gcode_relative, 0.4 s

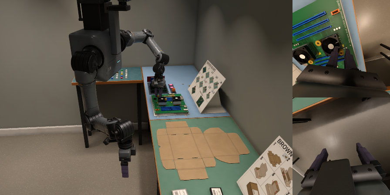R 313 -447 99, 0 0 -100, 24 -97 0, 94. L 272 354 87, 0 0 -100, -98 18 0, 23. Base. Camera 656 -1265 897, -25 86 -45, 96 28 -1

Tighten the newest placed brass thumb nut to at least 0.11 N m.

T2 G91 G1 X0.3 Y0.0 Z0.1 A0.0 B0.0 C51.1 S22.7
